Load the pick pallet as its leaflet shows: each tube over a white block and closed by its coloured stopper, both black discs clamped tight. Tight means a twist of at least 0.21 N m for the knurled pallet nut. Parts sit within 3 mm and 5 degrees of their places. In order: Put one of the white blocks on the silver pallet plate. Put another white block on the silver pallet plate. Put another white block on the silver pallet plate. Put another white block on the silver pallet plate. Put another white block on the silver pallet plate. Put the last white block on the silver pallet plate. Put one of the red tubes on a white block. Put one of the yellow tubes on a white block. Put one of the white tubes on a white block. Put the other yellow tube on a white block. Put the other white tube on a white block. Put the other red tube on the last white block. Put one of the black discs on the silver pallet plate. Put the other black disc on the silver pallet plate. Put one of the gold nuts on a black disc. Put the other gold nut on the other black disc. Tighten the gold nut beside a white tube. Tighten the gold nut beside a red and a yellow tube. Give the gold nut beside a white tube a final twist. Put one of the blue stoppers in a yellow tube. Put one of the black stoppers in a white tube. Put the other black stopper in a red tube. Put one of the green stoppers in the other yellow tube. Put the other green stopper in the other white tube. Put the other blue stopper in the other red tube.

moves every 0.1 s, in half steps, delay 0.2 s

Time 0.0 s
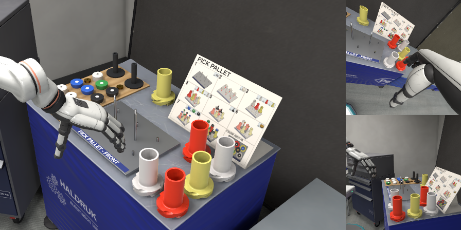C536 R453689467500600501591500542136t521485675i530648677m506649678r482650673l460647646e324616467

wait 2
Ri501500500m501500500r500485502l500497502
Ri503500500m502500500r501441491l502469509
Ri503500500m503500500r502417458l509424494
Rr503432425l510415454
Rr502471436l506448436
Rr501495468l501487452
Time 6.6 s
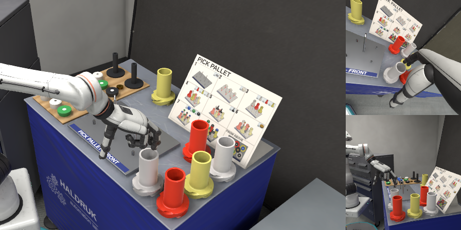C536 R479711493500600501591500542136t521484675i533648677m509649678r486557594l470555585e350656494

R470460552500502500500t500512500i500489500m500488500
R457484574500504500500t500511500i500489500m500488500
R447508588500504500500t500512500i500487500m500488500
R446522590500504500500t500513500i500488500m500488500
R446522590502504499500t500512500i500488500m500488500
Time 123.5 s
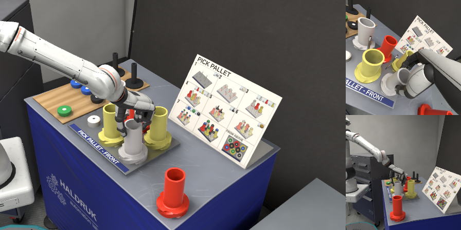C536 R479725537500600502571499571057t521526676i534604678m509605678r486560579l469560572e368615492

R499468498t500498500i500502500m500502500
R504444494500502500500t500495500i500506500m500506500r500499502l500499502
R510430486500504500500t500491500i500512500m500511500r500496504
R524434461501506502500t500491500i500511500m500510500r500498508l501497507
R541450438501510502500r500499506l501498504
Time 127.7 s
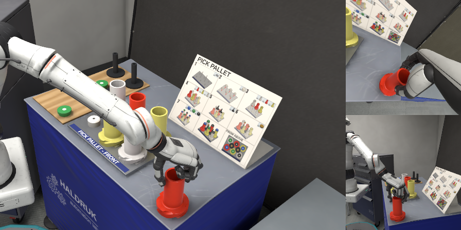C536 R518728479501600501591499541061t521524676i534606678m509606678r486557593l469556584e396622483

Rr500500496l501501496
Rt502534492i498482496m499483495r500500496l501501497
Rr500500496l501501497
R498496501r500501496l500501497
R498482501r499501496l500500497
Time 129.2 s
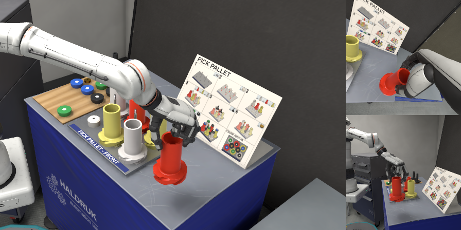C536 R510691488502600501591498541057t521527677i534604678m508605678r485561579l469559572e378617488

R432462581
R431472583
R431480585
R429482586
R431482585
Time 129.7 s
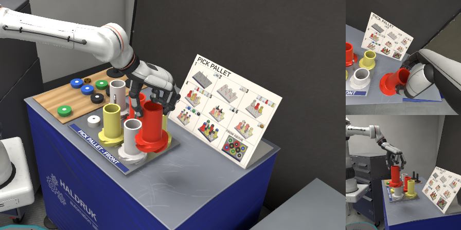C536 R495680507502600500591498541057t521527677i534604678m508605678r485561579l469559572e362615491

R429482586
R431484585501500502500
R432484583
R431484583
R431484583
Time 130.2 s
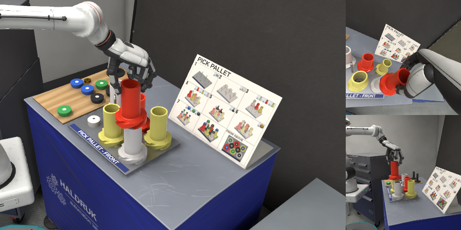C536 R475676531501600500591499541057t521527677i534604678m508605678r485561579l469559572e346617487

R431484585
R433486584
R431488585
R431500585
R434516582
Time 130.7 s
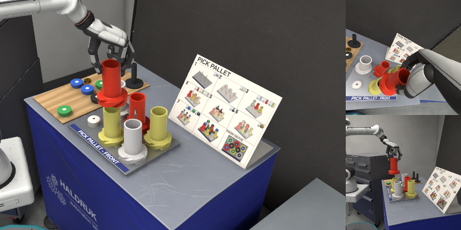C536 R454672557501600499591499541057t521527677i534604678m508605678r485561579l469559572e344619476

R439540576
R446560567
R459582551503500503500
R472596534
R483604517
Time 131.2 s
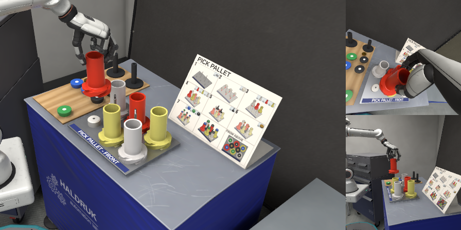C536 R439680576501600499591499541057t521527677i534604678m508605678r485561579l469559572e350618474

R492602507
R498590501
R500574496
R502552495
R500534496
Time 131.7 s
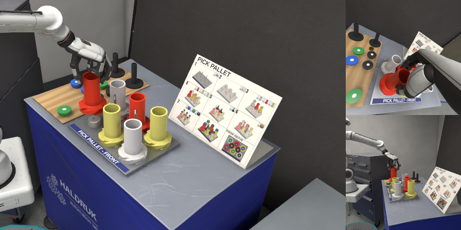C536 R434707582500600500591500540057t521527677i534604678m508605678r485561579l469559572e354617478

R501516497
hold
hold
hold
hold
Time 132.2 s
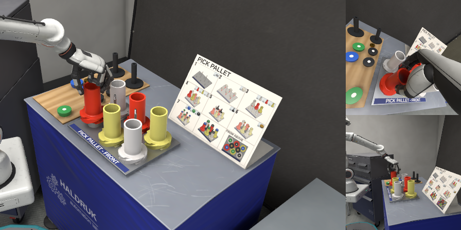C536 R434715581500600500592500540057t521527677i534604678m508605678r485561579l469559572e355616480

hold
R502498495
hold
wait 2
R499504498
R501508497
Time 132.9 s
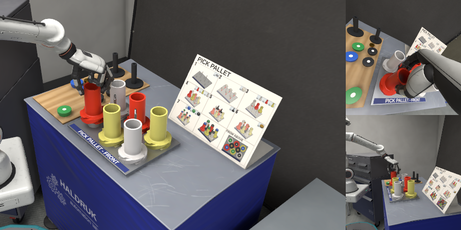C536 R435715581500600500592500540057t521527677i534604678m508605678r485561579l469559572e355616479

R501512497
R501514497
R499518498
R499522498
R499524498
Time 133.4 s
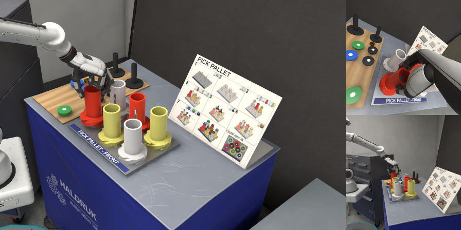C536 R435719581500600500592500540057t521527677i534604678m508605678r485561579l469559572e356616481

R499522498
R501516497500500500500
R501510497
R499504498
R499502498
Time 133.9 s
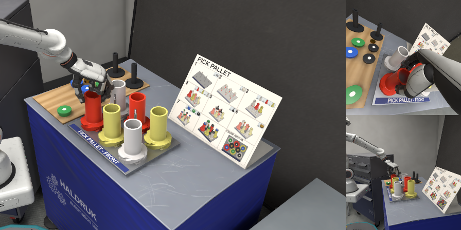C536 R435724581500600500592500540057t521527677i534604678m508605678r485561579l469559572e357616483

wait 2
Rt501518497i499491499m500492498
Rt500499500i500499500m500499500
R499500498i500501500m500501500
R499498498t500499500i500502500m500501500
R499490498t500499500i500502500m500502500
R499478498t500498500i500502500m500502500
R499470498t500494500i500506500m500507500r500498505l501498505
R501468497t500495500m500506500l500498504
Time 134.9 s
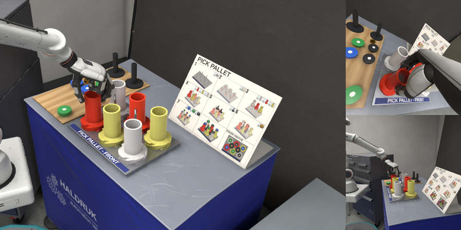C536 R435723581500600500592500540063t521524677i534607678m508607678r485561579l469559572e357616483

R502472499t500498500r501496506l501498508
R499480498r500498507l501499504
R499490498m501500500r500499506
Rr500501505l500500502
Rr500500503
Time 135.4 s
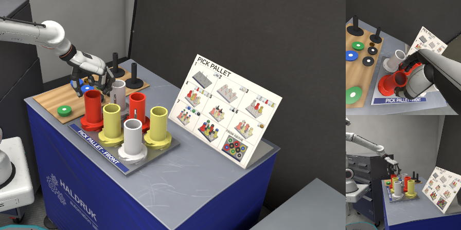C536 R435716581500600500592500540073t521519677i534613678m508614678r486557589l470556580e355616480

Rr500500503l500500502
R502496499t500503500i500497500m500497500l501499503
R502482499t500509500i500492500m500491500l501499503
R501464504t500512500i500488500m500488500
R506442517500498500500t500511500i500489500m500489500
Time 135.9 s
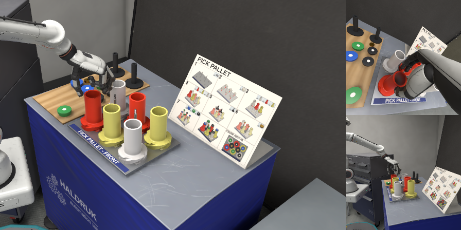C536 R435716581500600500592500540069t521521677i534611678m509612678r486557594l470555583e355616480

R515432535498494501500t501503500i500498500m500498500
R526450565498490501500t501513497i499494499m499494498r500501497l500501497
R535478589501490502500t500502500i500498500m500498500r499500500l501500500
R540500598501490502500t500505499i500496499m500496499r500500499l501500500
R540510596502488499500t501513497i499492498m500492498r500501497l500501498
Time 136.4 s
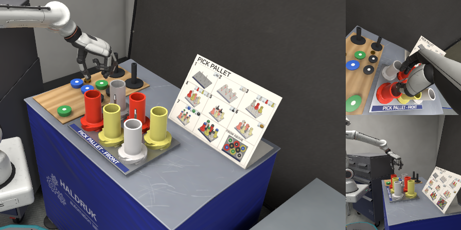C536 R439702592500600499589501545039t522538675i533598677m509598677r486557592l470556583e358616484

R540514598504488499500t500498501i500501501m500501501r500500501l500500501
R540514598504488499500
R540514598504488499500i501505501
R540514598504486499500
R540514596504486499500
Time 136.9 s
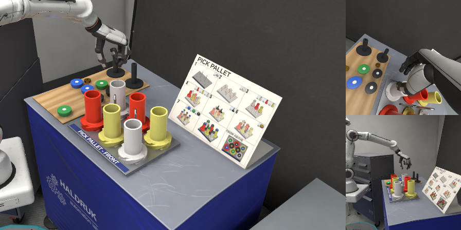C536 R450705620498600498584502555040t521537677i533597678m509598678r486557594l470555584e373618508

R540514598504488499500
R540514598506488498500
R540516598506488498500
R538520592506490498500
R536530585504492499500
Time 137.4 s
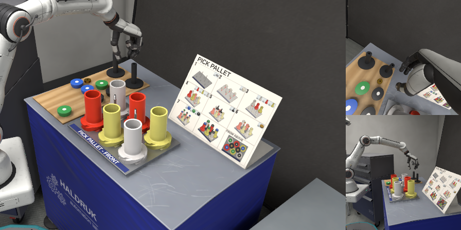C536 R462710650498600498575502566042t521535677i534598678m509598678r486557594l470555585e389633536

R525542561504494499500
R516550537506494498500
R508544516506496498500
R503530503
R501514497
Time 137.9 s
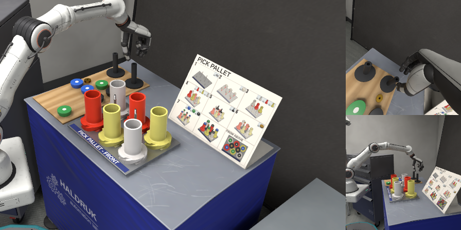C536 R468721665498600499571502570042t521535677i534598678m509598678r486557594l470555585e397646549

hold
hold
hold
hold
hold
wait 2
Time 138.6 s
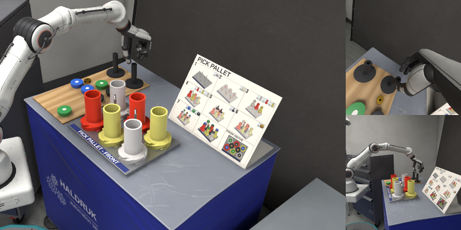C536 R468724665499600500571501570042t521535677i534598678m509598678r486557594l470555585e397646549

hold
R495508498500498500500t500507500i500496501m500494500
R492520496
R495528498t500507500i500495500m500494500
R499528498502500499500t500505500i500493500m500494500
R499524496t500505500i500493500m500494500
R499516496t500505500i500493500m500494500
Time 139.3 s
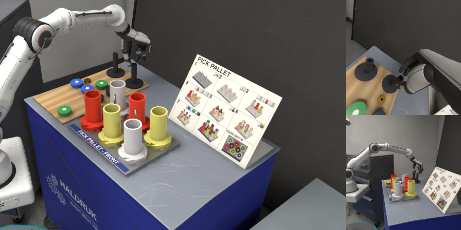C536 R468729665499600500570501571029t522543677i534593678m509592678r486557594l470555585e397647549

Rt500502499i500493499m500494499
Rt500500499i500493499m500499499
Ri500494499m500500499
Rt501514497i499496499m500494498r500500498l500500499
Rt502524493i498493497m499489496r500500496l501500496
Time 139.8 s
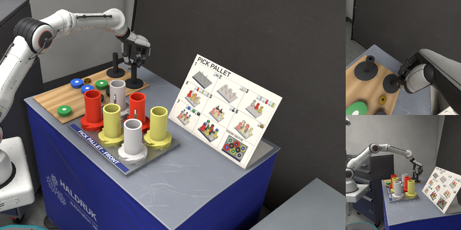C536 R468732665499600500571500571019t522544677i534583678m509586678r486557594l470555585e397647550

Rr500500496l501501496
Rt502524492i498490496m499488495r500500496l502501496
Rr500500496l501501496
R499496498r500501496
R499482498r500501496l500501497
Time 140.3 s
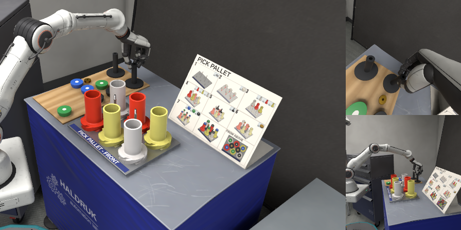C536 R468732665499600500571500571015t522548676i534582678m508585678r486557589l470556580e397647550

R499462496r500501496l500501497
R499434492t502524492i497489496m500487494r500501496l500501497
R501412487t502523493i497490497m500488495r500501496l500501497
R502400476t502526491i497489496m500486494
R503400463t502529489i498487495m499485493r499502498l500501498
